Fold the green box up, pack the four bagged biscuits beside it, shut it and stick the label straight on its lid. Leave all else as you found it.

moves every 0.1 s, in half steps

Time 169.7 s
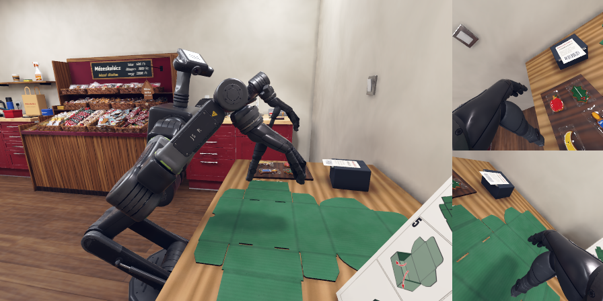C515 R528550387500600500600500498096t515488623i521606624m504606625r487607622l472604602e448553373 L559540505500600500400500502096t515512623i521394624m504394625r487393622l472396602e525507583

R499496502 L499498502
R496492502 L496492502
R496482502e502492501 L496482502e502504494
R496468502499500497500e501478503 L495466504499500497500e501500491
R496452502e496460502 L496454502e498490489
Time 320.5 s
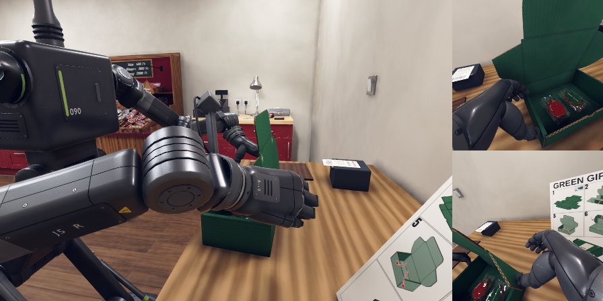C515 R519544346516561577598497482061t515510624i521585625m504586625r487586622l473585610e412534304 L516562418490584446406510533074t513498624i522407625m504409625r488409621l473408608e450540512

R466512530501498503500 Lt505500501i491507501
R477506542501490506500t501494499 Li491508501
R493500551503486507500 Lt506500501
R508496553501484506500
R522492550500484507500t500497500 Lt507500500i492509499
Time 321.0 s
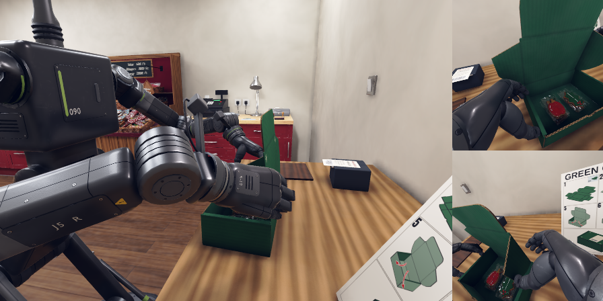C515 R514545355509561579599500489065t516505624i521585625m504586625r487586622l473585610e411536304 L516562418490584446406510534074t513497624i521407626m504409625r488409621l473408608e450540512

R530490546500486507500
R537490541500486507500t501499501 Lt508500500
R532492531499490504500t501501501 Li492510500
R521496516501494503500t501502501 Lt509499501
R507500504t502504500
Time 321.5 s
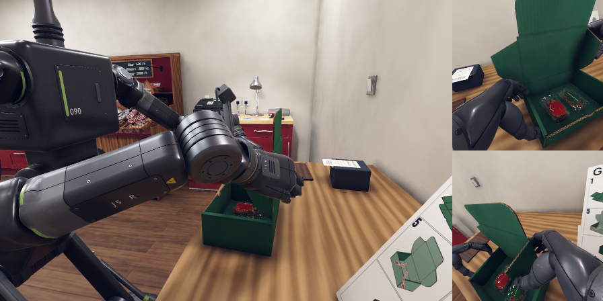C515 R519543364498561579600505500067t515504624i521585625m504586625r487586622l473585610e422534310 L517562418490584446407510534075t514498624i521408625m504409625r488409621l473408608e450540512

Rt502504500l499504499 Li492510501
Rt502504500 Li492511501
Lt508499500
Rt501503500l500502499
R504500501t500501500i500495500m500495500r500495500l500497500 Li492512500
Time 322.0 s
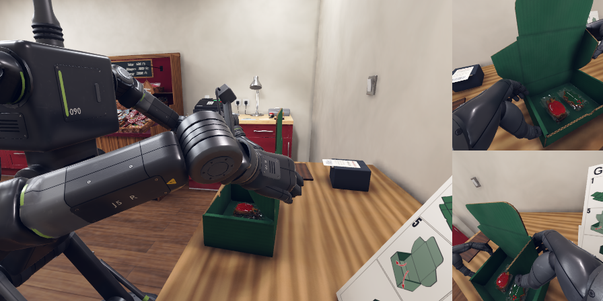C515 R519543364497561579600505500063t515507624i521585625m504586625r487586622l472589609e422534310 L516562418490584446407511534074t515498625i521408625m504409625r488409621l473408608e450540512

R504498501500502500500l500497500 Lt507498500
R503498499t500499500i500495500m500495500r500495500l500499499
R503498499498502499500i500495500m500495500r500495500l499502499 Li492513500
R503498499i500495500m500495500r500495500l499503498
R503498502500502500500i500495500m500495500r500495500l499505498
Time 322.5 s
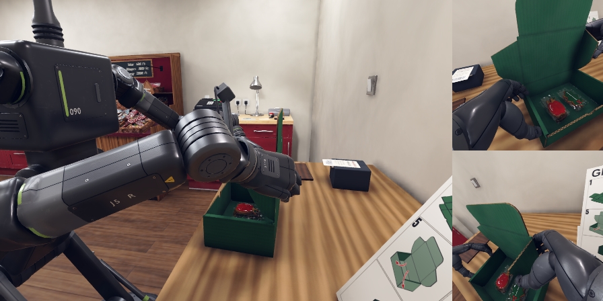C515 R519542364499561579600504499057t513506624i521578625m504578625r488578622l473582611e422534310 L516562418490584446407511534074t516498624i521408625m504409625r488409621l473408608e450540512

R502498504i500501500m500495500r500494500l499508498
R501500506500504500500i500501500m500495500r500494500 Li492513500
R501500506t502503500i500499500m499500500 Li492514500
R503500509499504502500t503517500i500491499m500497499
R507500512499506502500t503531496i500484497m500494498r500496499l500499500 Lt506497501
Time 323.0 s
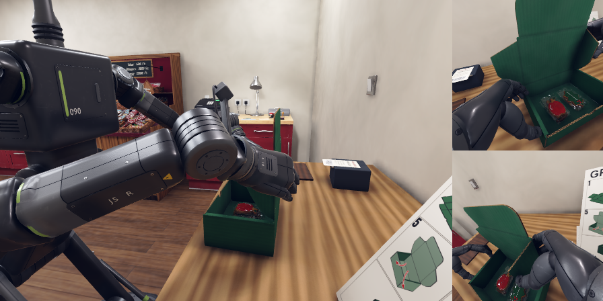C515 R519542364501562579600504496052t514508624i521576625m504575625r487572622l472590609e421534310 L517562418490584446407511534074t515498624i521408625m504409625r488409621l473408608e450540512

R510500514500506500500t504538492i499481495m500490497r500494498
R512500515500506500500t502527493i499483496m500493498r500497499
R514500512500506500500t502520493i499477494m500488498r500496499l500498501 Lt506496500i493515500
R512500511502506501500t500512496i500480494m500489499
R512500508502506501500t500511497i500483495m500489499
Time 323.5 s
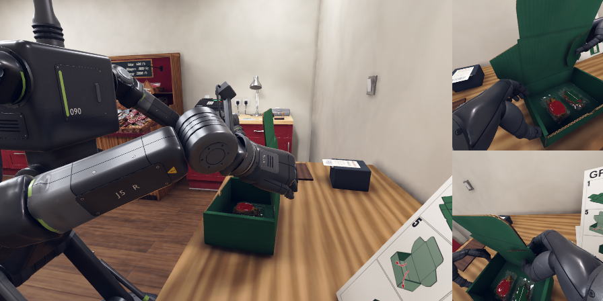C515 R522541367505562579599504491004t516539620i520558622m504560622r488565620l472588610e422534311 L517561418490584446407511534074t515498624i521408625m504409625r488409621l473408608e450540512

R510502507500506500500t500514495i500483494m501492499r500498500l500501500
R510504507499506502500t500517493i500483494m501492498
R509504508499504502500t500519492i500483494m501492498r500498500 Li494515500
R511504509499504502500t500521491m500492497 Lt506495501
R509506511500502500500t500522491i496484493m500491497r500498500
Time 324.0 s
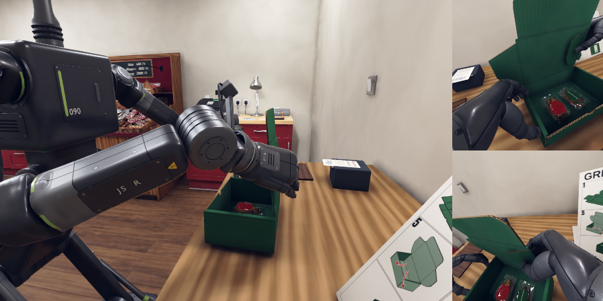C515 R523541367509562578599504486003t516537621i525553624m505555624r488563620l472587610e423534311 L517561418490584446406511534074t515498624i520408625m504409625r488409621l473408608e450540512

Rt500524490i495484493 Li494516500m500499501
R502508508
Rt503524490i500482492m500490496r500498500 Li495516500
Ri494484493 Lm501499500
Lt506496500
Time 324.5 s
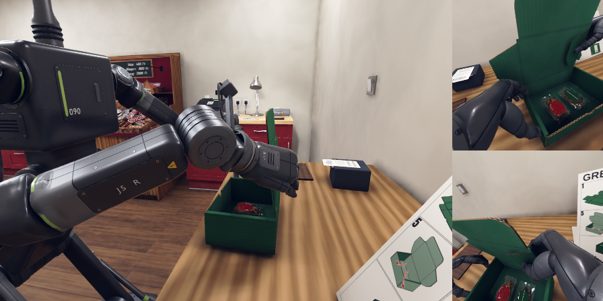C515 R523540367510561578599503485003t511536622i518553624m504555624r488560620l472587610e423534311 L517561418490584446406510534074t516497625i520408625m504409626r488409621l473408608e450540512

Rt506524490i501483492m501490495r500498500
Rt506519493i503486493m501493496 Lt502496500i497511500m500502500r500503500l500503501
R504508505502498501500t502507498i500496498m500497499r500500499 Lt500495500i499507500m500505500r500505500l500504501
R506506499504498501500t498500500i496501500m500501500r500502500 Li500506500
R509504494504496501500t498499499i497502500m500502500r500503500 Lt499498500i499504501m500500499
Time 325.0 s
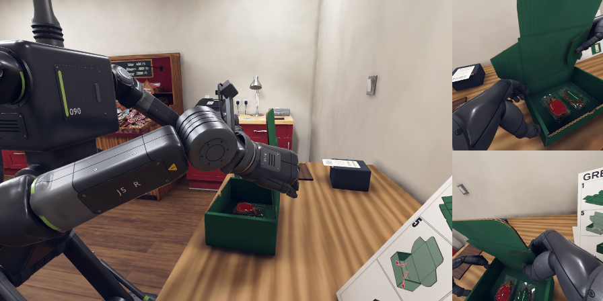C515 R524541367510560579599503485004t511535622i519554624m503555625r488560620l472587610e423535311 L517562419490584446406510533068t516494624i524407625m504413626r488413621l474415610e450540512

R508502491506496499500t500499500i499502500m500502500r500503501l500502499 Lt499494500i497508501m500501500
R508498488504498498500t501498500i499502500m500502500r500504500l500503499 L496534499t500491500i496510501m500502500
R503498481504502498500t502495500i499507500m500507500r500506501l500507498 L496536499t500492500l499496499
R494498458502506497500t503486501i500516500m500516500r500512501l500511496 L496528499t500494500i495512501m500503500
R485500435501508496500t505478501i500524499m500520500r500516501l500513494e462496467 L493516500t499506500i495508501m500499500
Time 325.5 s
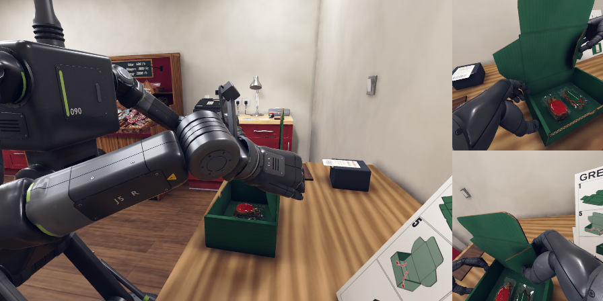C515 R524540363510558581599502486022t511526623i517564625m503564625r488568621l472594608e421535311 L517562419490584446406510532058t515485625i526407625m504415625r488414621l473414610e450540512

R483500424499510494500t505472501i503523500m500520501r500517501l500510495 L493494500i494510501m500499500l499497499
R482498426499510494500t503479500i503518500m500518500r500519500l499507496 L494470501t500507500i494512501
R474500442495508497500t500490500i503511501m500513500 L497450505500498507500i495513500
R460506462489506498500t499499501i501505501r500507500 L502438518489496505500i498505500
R440518494480502501500t499503500 L508442553471492507500i500498500
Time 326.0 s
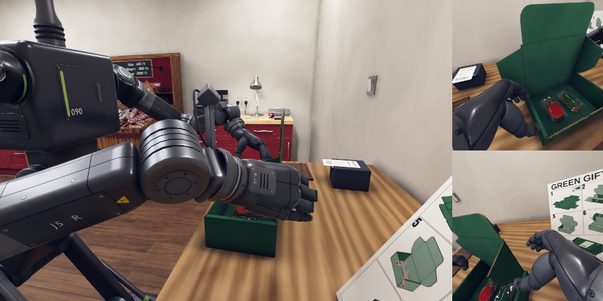C515 R519541346519560578598498478076t515500624i521591625m503590625r488592622l472602604e411534302 L517554419486583446405505531060t515492625i520419625m504414625r488414621l473414610e452537513

R420528519472498503500t500503500 L519448587457490507500i501496500
R410530531468496505500 L536456601454488508500i501496500
R414530532471496505500 L555464587461490505500
R441538531476496503500 L588478563476494503500
R470548535483498503500 L614492537
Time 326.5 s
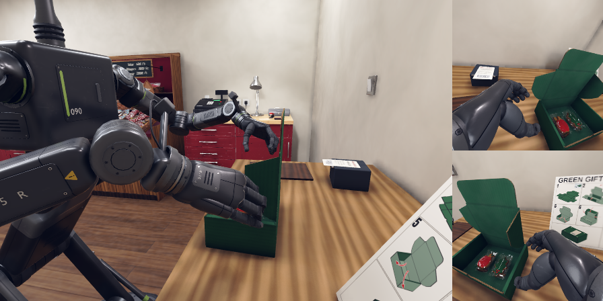C515 R500549352516577562598495481073t515503624i521591626m503591625r488592622l472602604e398532296 L527544439488562422403509522062t515492625i521415626m504414625r488414621l473414610e445535522

R497550537493498503500 L630496500
R511544534 L629496468
Rl500501499 L610494446
R502504504l500501500 L582492434
R496492495l499500500 L530494419
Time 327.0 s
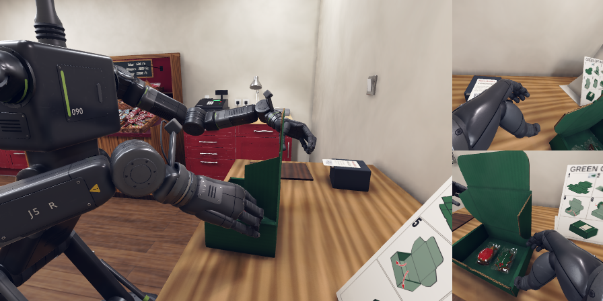C515 R501558358514579560598496482073t515503624i521591626m503591625r488592622l472601604e399537300 L554543434487560421403508522062t515492625i521415626m504414625r488414621l473414610e465529499

Rl500499500 L486496412
Rl500498501 L473500439
Rl500497502 L486500474
hold
Rl500496502
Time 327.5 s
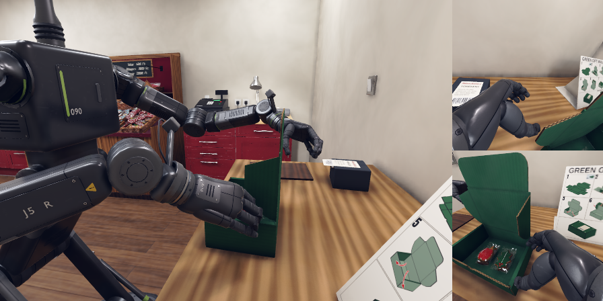C515 R500557357514579560598496482073t515503624i521591626m503591625r488592622l472599605e399536299 L554543420488561422403508522062t515492625i521414626m504414625r488414621l473414610e466530494

Rl501496502
Rl501496502
R496498502l500497501
R494498501
hold
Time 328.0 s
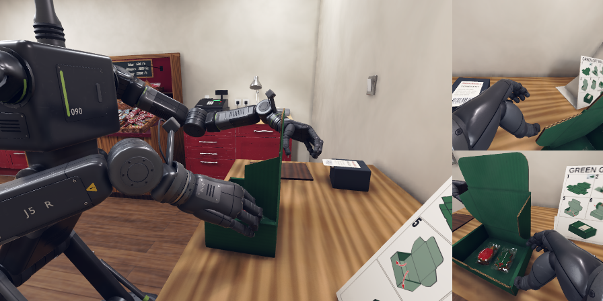C515 R500557357514579560598496482073t515503624i521591626m503591625r488592622l472593608e399536299 L554543420488561422403508522062t515492625i521414626m504414625r488414621l473414610e466530495

R497496501
Rl501499501
Rl501500500
hold
R498506503 L497496501
R499520509l499500500
R499534509
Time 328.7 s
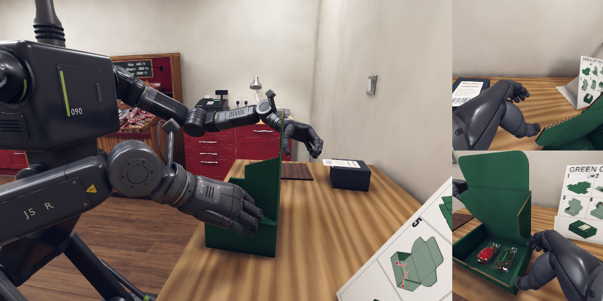C515 R500559358514579560598496482073t515503624i521591626m503591625r488592622l473593608e399537300 L554543420488561422403508522062t515492625i521414626m504414625r488414621l473414610e466530495

R498538506 L500498500
R497538501 L497498501
R496542502l501500500 L494498501
R497542505 L482502505500502500500e490504522
R498536506i496500500 L465504510499506502500
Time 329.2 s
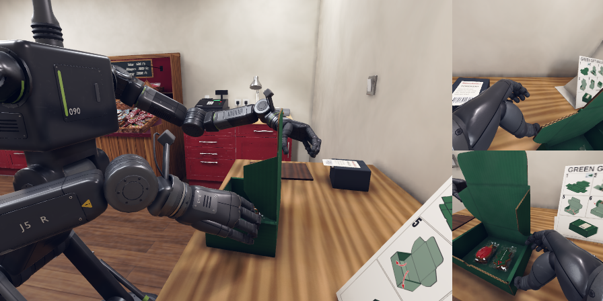C515 R500562357519577560598491481073t515503624i525591625m503591625r488592622l473593608e396539301 L552542420488561422403509522062t515492625i521414626m504414625r488414621l473414610e466531496

L452506511501508503500
R500532507498498513500 L451506508501510506500
Ri494498500 L454508501501512506500
R499530504i493496500 L454510489501514506500
Ri492495501 L463508487501512506500t500504500
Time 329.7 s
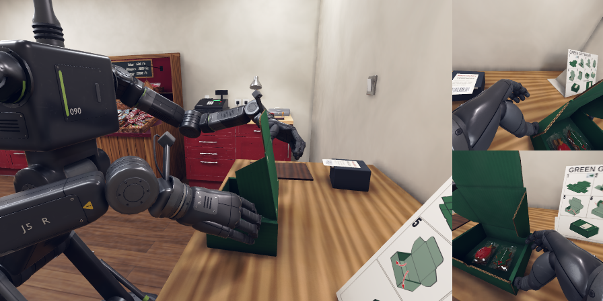C515 R500562358519578560598490482075t514502624i526594625m503591625r488592622l473593608e396539301 L540544421479561424405506530059t514489625i521414626m504414625r488414621l473414610e461534503

Rt501500501i491495501
Rt502500501i491494501 L497502498t501506500
Ri490493501 L503502499500500500500t501507500
hold
Ri490493500 Lt501507499
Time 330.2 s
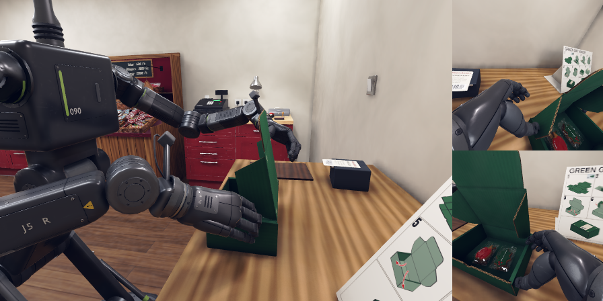C515 R501562358519577560598490482075t513502625i524593625m503591625r488592622l473593608e397539301 L537544420476561425406504533060t514490625i521414626m504414625r488414621l473414610e460534504

Rt503503500i495495500m501499500 Lt501507499
Rt503509500i496493500m501498500
Rt503515500i497490501m500496500 L489502498t502506500
Rt502512500i496491501m500497500 L468502498502498504500
Rt502505500i495493501m500499500 L461500486503502507500
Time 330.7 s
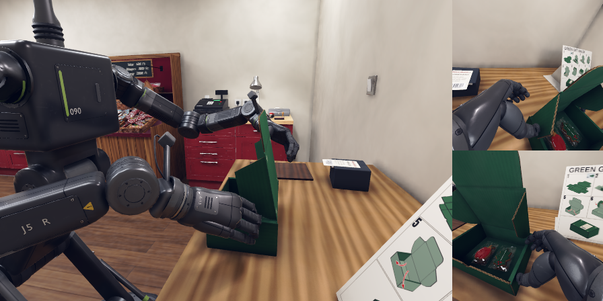C515 R501562358519577560598490482063t514512625i527593625m504588625r488592622l473593608e397539301 L534545420476561425406503533063t515493624i521414626m504414625r488414621l473413610e459535505

Rt502497500i494495500m500502500 L468498469503508507500l500498499
Rt502495500 L484494451501514506500
Rt502493500i494495500 L498492446501516506500t501501500l499497499
Ri494496501m500501500 L509490446503514507500l499497499
Rt502495500 L514490449504514505500t501499501
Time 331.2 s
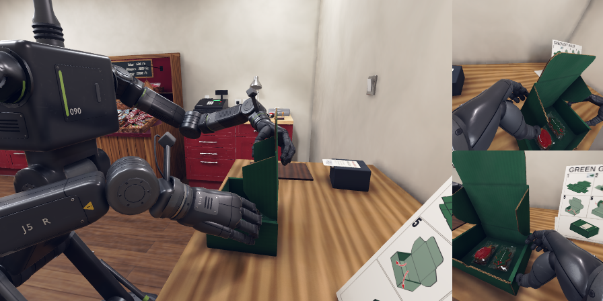C515 R501562358519578560598490482068t514508624i527593624m504589625r488592622l473593608e397539301 L530543410465561429409498542067t515496624i521414626m504414625r488414621l473414610e463533499

Rm500501500 L513492463502510504500t501498501
Lt501496501
Rt501498500i494496501 L505500496t502496500
Lt502495500
Rt501498500
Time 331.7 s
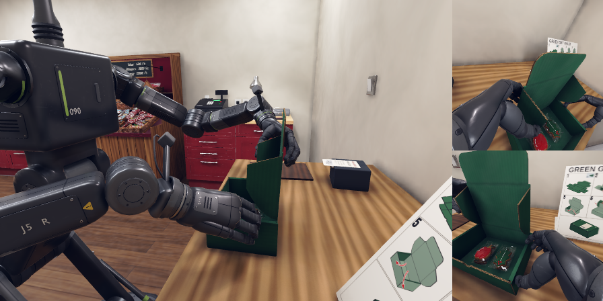C515 R500562358519577560598490482071t514506624i527594625m504590625r488592622l473593608e396539301 L530542405461561431411496546065t515494625i521414626m504414625r488414621l473415610e466531494

Lt502496500
Lt502496500
L504500501t501500500i500504500m500505500r500505500l499499499
Lt500501500l499499499
L504498501i500504500m500505500r500505500l499499499
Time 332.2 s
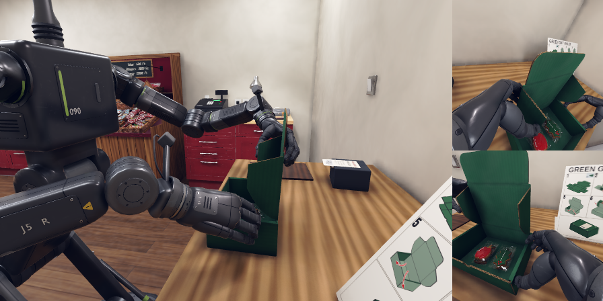C515 R500562358519577560598490482072t514505624i527594625m504590625r488592622l473593608e396539301 L530542405461561431411496546060t515493624i521417626m504418625r488417621l473417611e466531494

L504498501i500504500m500505500r500505500l499497498
L503498499i500505500m500505500r500505500l499497498
L501498498500498500500i500505500m500505500r500505500l499495498
L499498497i500505500m500505500r500505500l499492498
L499500497499496502500i501500500m500505500r500505500
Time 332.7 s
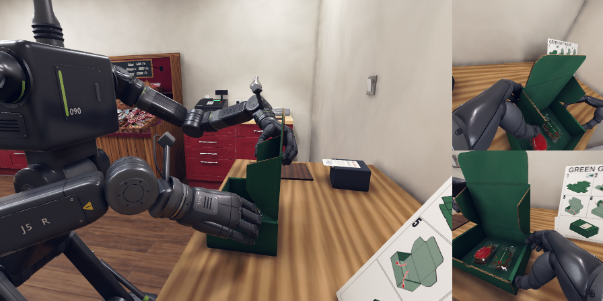C515 R500562358519577560598490482073t514504624i527594625m504590625r488592622l473593608e396539301 L530541405462562431411496545056t514495624i520423626m504425626r488424622l473416611e466531494

L499500494m500505500r500505500
L501500491500496500500t502485500i500507499m500503499r500504500
L501502488500494500500t503470497i499516497m500506498
L503502485502494501500t504460492i499521495m501509497l500501500
L504502486501494503500t503471493m501509497
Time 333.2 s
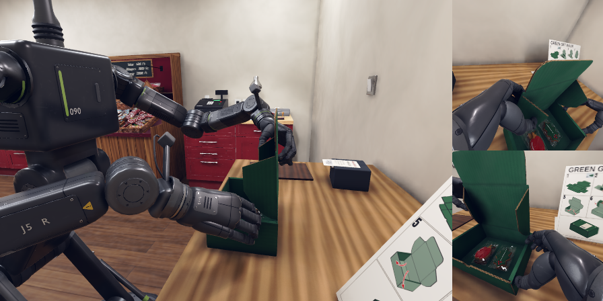C515 R500562358519577560598490482073t514504624i527594625m504590625r488592622l473593608e396539301 L530541403465561429409496542025t515472623i520433624m504432624r488430621l472410609e465532494

L507500486500494500500t501481494i500521494m500512498r500504500l500501500
L508500488500494500500i500519495m500511499r500509500l500502501
L507500490500494500500t500491497i500516495m500508499r500511500
L507500490500494500500t501484494i499517494m500509498r500509500
L507502490500496500500t501481493i499516494r500508500l500499500
